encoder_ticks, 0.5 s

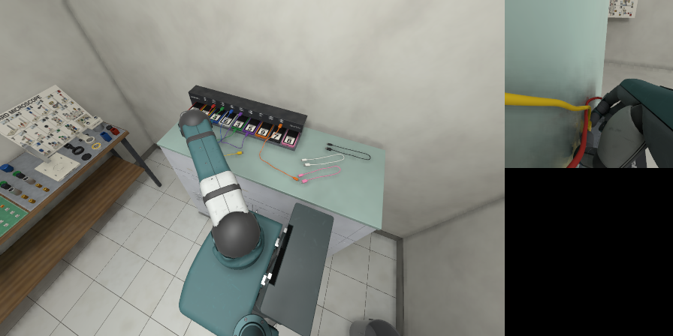R joints 42 74 64 -19 -61, 632 -545 2, 6 -76 -64, 100 4 4, 2, tips 17 34 105, 18 58 107, 7 44 70. Torso joints 863. Base. Head -66 55. Camera -31 107 784, 23 -52 -82, -91 -41 0
2526,2894,2774,1832,1351,2,17,34,105,18,58,107,7,44,70,863,0,0,2048,1298,2673

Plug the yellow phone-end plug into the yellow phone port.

2525,2871,2780,1874,1340,0,20,54,94,22,39,95,7,44,65,863,0,0,2048,1298,2673
